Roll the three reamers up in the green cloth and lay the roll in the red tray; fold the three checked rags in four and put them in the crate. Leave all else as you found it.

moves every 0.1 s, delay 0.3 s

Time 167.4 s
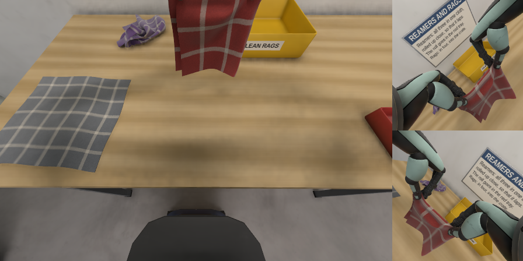C561 R519516320484599501486496599000t513530605i518541605m503543604e594509284 L494516320516599502486504401000t513471605i518460605m505459604e414497281 E500542

hold
hold
hold
hold
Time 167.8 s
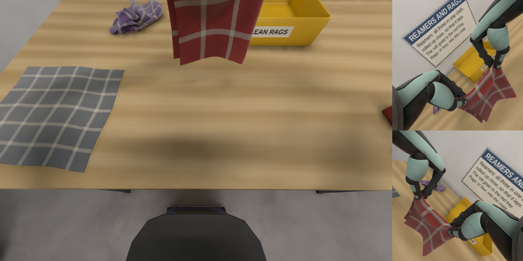C563 R519510316484599501486496599000t513530605i518540605m503543604e593504281 L494510317516599502486504401000t513471605i518460605m505458604e415493279 E500542

hold
hold
hold
R500499499 L500499500i497519490
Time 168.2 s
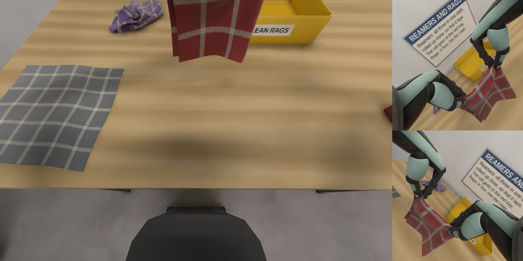C563 R519510316484599502486496599000t513530605i518540605m503543604e593504281 L494509316516599502486504401000t512470605i518460605m505457605e415493279 E500542

hold
hold
Lt506469485m499510495
hold
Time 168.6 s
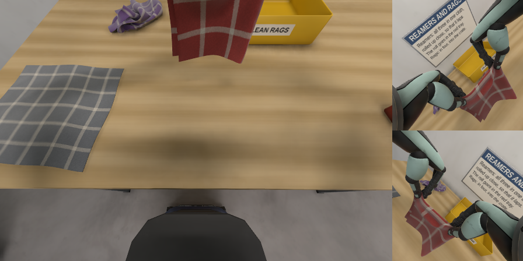C563 R519510316484599501486496599000t513530605i518540605m503543604e593504281 L494509316516599502486504401000t511470605i518460605m505457605e415493278 E500542

L500500500i497518490
B500499500
Lt506469485 B502492500
B506480500
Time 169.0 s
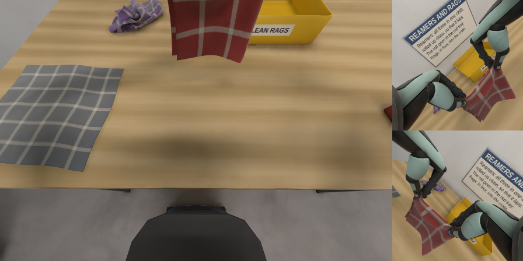C563 R519510316484599501486496599000t513530605i518540605m503543604e593504281 L494509316516599501486504401000t510471605i518461604m502460604e415493279 E500542

B509468500
B512458500
B515450500
B516444500
